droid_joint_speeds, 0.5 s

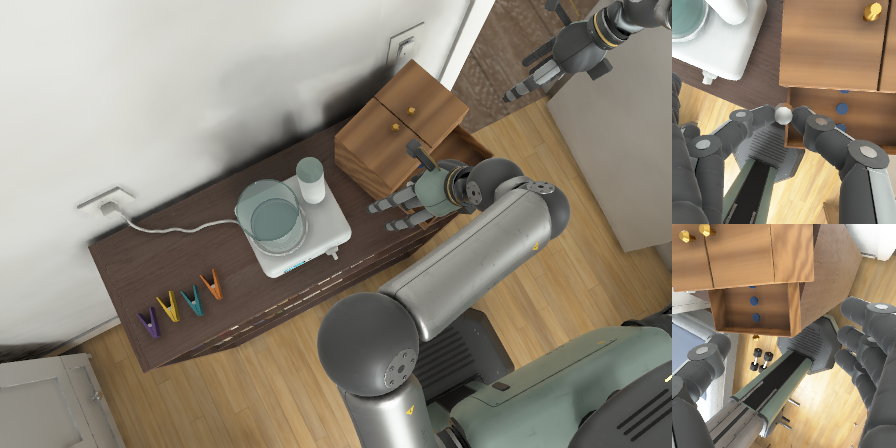R joints -28 133 31 102 -41 49 -133, 550 -251 1320, 11 49 -87, 29 -85 -44, 85, tips 0 -52 145, 23 50 147, 0 50 147, -23 50 147. L joints 140 2 -110 109 -75 24 -62, 480 9 1295, 37 20 -91, 32 -94 -8, 10, tips 0 14 145, 23 -82 144, 0 -14 146, -23 -77 145. Torso joints 885. Camera 336 233 2208, 16 -8 -98, -46 -89 0

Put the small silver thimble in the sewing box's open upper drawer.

[0.00, 0.00, 0.00, 0.00, 0.00, 0.00, 0.00, 0.32, 0.000, 0.000, 0.000, 0.000, 0.000, 0.000, 0.000, 0.000, 0.000, 0.000, 0.000, 0.000, -0.24, -0.54, -0.09, -0.51, 0.15, -0.09, 0.03, 1.00, 0.000, 0.000, 0.000, 0.000, 0.000, 0.000, 0.000, 0.000, 0.000, 0.000, 0.000, 0.000, 0.001]
